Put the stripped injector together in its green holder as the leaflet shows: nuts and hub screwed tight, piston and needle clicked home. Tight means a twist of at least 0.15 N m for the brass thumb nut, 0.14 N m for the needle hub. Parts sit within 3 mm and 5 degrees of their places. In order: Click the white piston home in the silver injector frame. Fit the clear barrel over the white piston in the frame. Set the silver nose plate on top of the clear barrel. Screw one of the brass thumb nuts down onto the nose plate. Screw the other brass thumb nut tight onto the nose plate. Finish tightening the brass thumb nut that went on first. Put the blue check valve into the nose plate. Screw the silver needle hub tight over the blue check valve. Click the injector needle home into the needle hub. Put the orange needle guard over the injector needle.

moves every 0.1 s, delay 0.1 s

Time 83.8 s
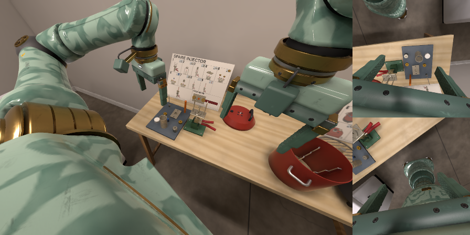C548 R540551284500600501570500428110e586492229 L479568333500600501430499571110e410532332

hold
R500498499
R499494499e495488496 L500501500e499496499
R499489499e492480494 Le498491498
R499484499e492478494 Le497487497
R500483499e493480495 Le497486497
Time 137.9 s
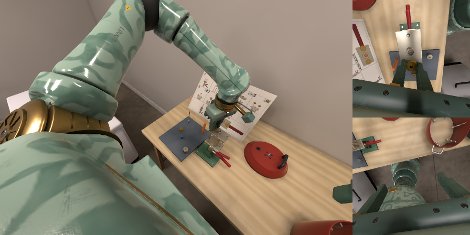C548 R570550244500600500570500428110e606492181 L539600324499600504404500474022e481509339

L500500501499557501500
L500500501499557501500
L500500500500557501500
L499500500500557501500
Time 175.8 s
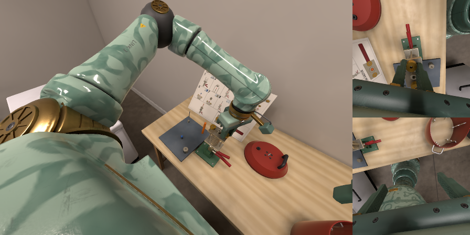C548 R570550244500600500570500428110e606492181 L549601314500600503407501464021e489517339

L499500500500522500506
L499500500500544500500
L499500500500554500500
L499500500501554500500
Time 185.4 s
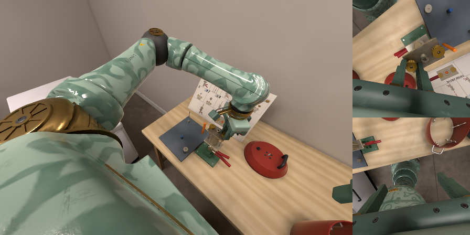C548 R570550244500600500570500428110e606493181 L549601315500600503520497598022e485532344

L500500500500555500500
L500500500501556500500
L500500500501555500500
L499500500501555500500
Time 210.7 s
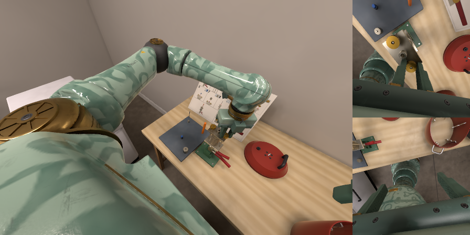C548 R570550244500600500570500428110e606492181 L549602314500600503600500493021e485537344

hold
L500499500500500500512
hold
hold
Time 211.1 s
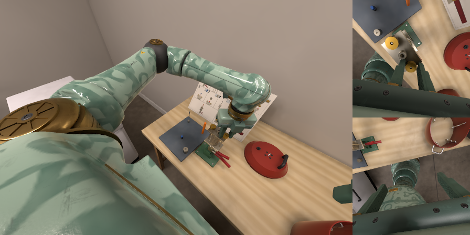C548 R570550244500600500570500428110e606492181 L549602314500600503600500492033e485537344

hold
L499499499
L499494499
L499490500500504500500
L500492500500521500500
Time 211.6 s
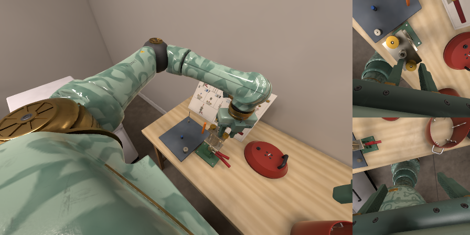C548 R570550244500600500570500428110e606492181 L549599314500600503600500490033e485536344

L500497500500539500500
L500500500500549500500
L499500500500551500500
L499500500501550500500
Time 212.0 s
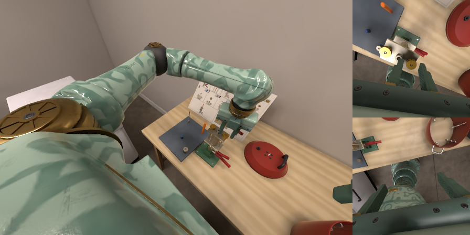C548 R570550244500600500570500428110e606492181 L549599314500600502574501432033e484541344

L499500499501550500500
L500500499500551500500
L500500500500548500500
L500504500500530500500
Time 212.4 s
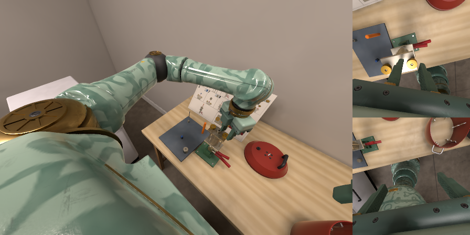C548 R570550244500600500570500428110e606492181 L549599314500600503510503401033e484547344

L500508499500511500500
L499507500
hold
hold
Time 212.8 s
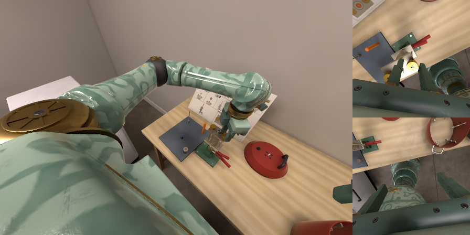C548 R570550244500600500570500428110e605492181 L549601314500600503500503400033e484549344

L500500499
hold
L500500498
L500500498500500500480
L500500498
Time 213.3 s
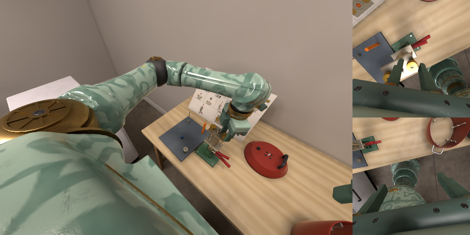C548 R570550244500600500570500428110e606492181 L549602314500600503500503400032e484549343

hold
hold
L499500500500502500500
L499500500500513500500
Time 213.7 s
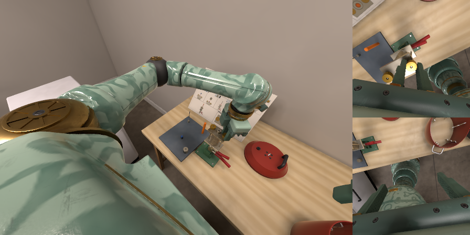C548 R570550244500600500570500428110e606492181 L549602314500600503500503400022e484549343

L499500500500525500500
L500500499500531500500
L500500499500530500500
L500500499500519500500
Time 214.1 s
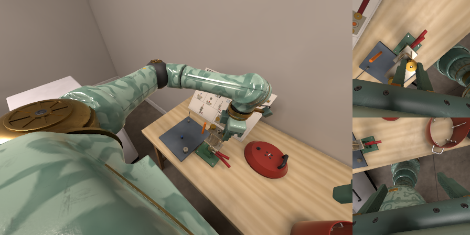C548 R570550244500600500570500428110e606492181 L549602314500600503462503407022e484552343

L500500499500508500500
L500499500500497500500
hold
hold
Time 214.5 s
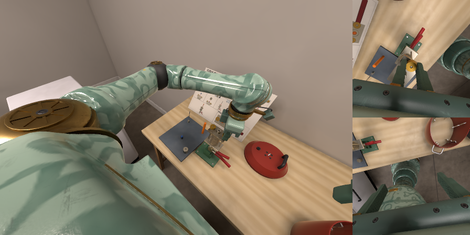C548 R570550244500600500570500428110e606492181 L549602314500600503460503408022e484552343

L499499499
hold
L499499499500500500511
hold
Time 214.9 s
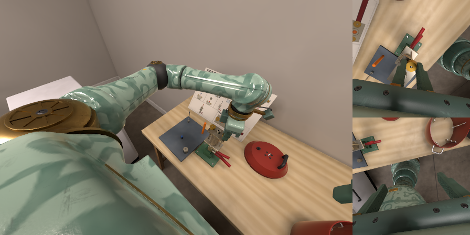C548 R570550244500600500570500428110e605492181 L549602313500600503460503408033e484552343

hold
L500500500
hold
hold
hold
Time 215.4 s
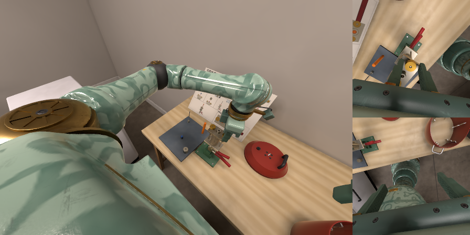C548 R570550244500600500570500428110e606492181 L549602314500600503460503408033e484552343

L499491500500496500500
L499483501500491500500
L497484502500479501500
L496490503500466501500
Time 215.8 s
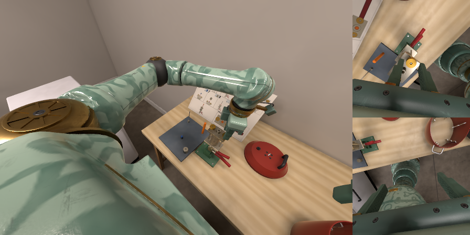C548 R570550244500600500570500428110e606492181 L548597314500600503474503403033e484547344

L495495505500457501500
L494497505500452501500
L494498505500450501500
L495499505500450501500
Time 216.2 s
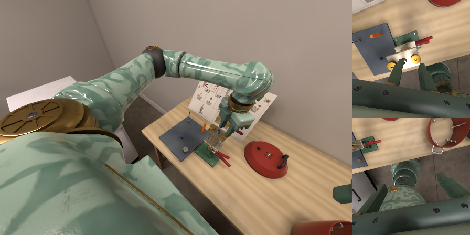C548 R570550244500600500570500428110e606492181 L546595316498600502540503409033e482540345

L495499505500450502500
L495499505500450502500
L495499505500450501500
L494499505500450501500
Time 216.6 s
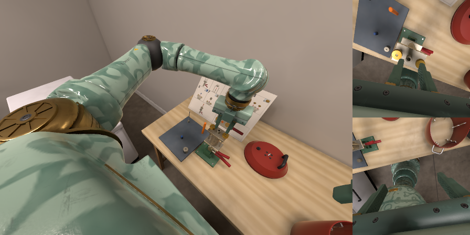C548 R570550244500600500570500428110e605492181 L544595319497600501591503459033e480534346

L494499505500450501500
L495499504500450501500
L495499505500450501500
L495499505499450501500
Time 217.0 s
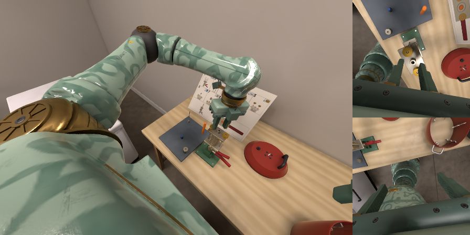C548 R570550244500600500570500428110e605492181 L542595321498600498595503531033e477528346

L495499505499450501500
L495500505500450502500
L495500505500450502500
L495501505500451501500
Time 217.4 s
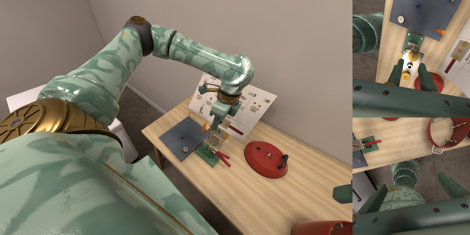C548 R570550244500600500570500428110e606492181 L540595323499600497550503587033e474523346

L496503505500457501500
L497506504500465501500
L498511502500478500500
L499515500500490500500
